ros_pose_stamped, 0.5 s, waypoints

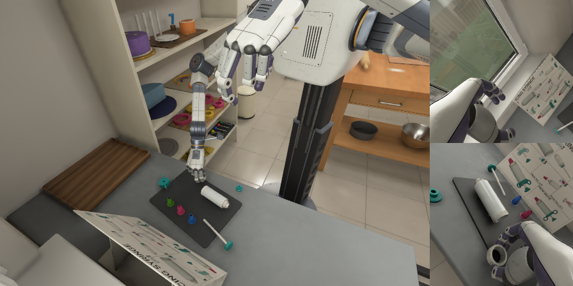R 480 -193 27, 0 1 -100, 76 65 0, 31, tips 15 24 124, 24 72 125, 6 69 125, -10 40 61, -21 40 55. L 585 164 618, 4 -3 -100, -100 3 -4, 53, tips 15 -13 124, 23 -81 125, 6 -81 125, -10 -40 66, -22 -39 60. Camera 840 399 787, -47 -61 -64, -76 65 -6
right_pose: {position: {x: 0.4801, y: -0.1930, z: 0.0272}, orientation: {x: -0.416, y: -0.910, z: -0.002, w: 0.001}}
right_gripper: {position: 0.0313}
right_thumb: {thumb_x: 0.0155, thumb_y: 0.0241, thumb_z: 0.1244}
right_index: {index_x: 0.0241, index_y: 0.0716, index_z: 0.1253}
right_middle: {middle_x: 0.0061, middle_y: 0.0692, middle_z: 0.1248}
right_ring: {ring_x: -0.0098, ring_y: 0.0398, ring_z: 0.0612}
right_little: {little_x: -0.0211, little_y: 0.0396, little_z: 0.0551}
left_pose: {position: {x: 0.5846, y: 0.1644, z: 0.6184}, orientation: {x: -0.695, y: 0.719, z: -0.024, w: 0.004}}
left_gripper: {position: 0.0533}
left_thumb: {thumb_x: 0.0151, thumb_y: -0.0129, thumb_z: 0.1241}
left_index: {index_x: 0.0234, index_y: -0.0813, index_z: 0.1254}
left_middle: {middle_x: 0.0058, middle_y: -0.0811, middle_z: 0.1248}
left_ring: {ring_x: -0.0100, ring_y: -0.0403, ring_z: 0.0661}
left_little: {little_x: -0.0215, little_y: -0.0394, little_z: 0.0596}

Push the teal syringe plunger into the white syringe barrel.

right_pose: {position: {x: 0.4863, y: -0.1749, z: 0.0980}, orientation: {x: -0.555, y: -0.813, z: -0.007, w: 0.177}}
right_gripper: {position: 0.0169}
right_thumb: {thumb_x: 0.0165, thumb_y: 0.0371, thumb_z: 0.1214}
right_index: {index_x: 0.0232, index_y: 0.0641, index_z: 0.1238}
right_middle: {middle_x: 0.0061, middle_y: 0.0637, middle_z: 0.1233}
right_ring: {ring_x: -0.0098, ring_y: 0.0407, ring_z: 0.0573}
right_little: {little_x: -0.0214, little_y: 0.0410, little_z: 0.0514}
left_pose: {position: {x: 0.5689, y: 0.1295, z: 0.5033}, orientation: {x: -0.540, y: 0.800, z: -0.260, w: 0.003}}
left_gripper: {position: 0.0536}
left_thumb: {thumb_x: 0.0152, thumb_y: -0.0126, thumb_z: 0.1241}
left_index: {index_x: 0.0234, index_y: -0.0815, index_z: 0.1255}
left_middle: {middle_x: 0.0058, middle_y: -0.0812, middle_z: 0.1249}
left_ring: {ring_x: -0.0100, ring_y: -0.0403, ring_z: 0.0654}
left_little: {little_x: -0.0210, little_y: -0.0394, little_z: 0.0589}
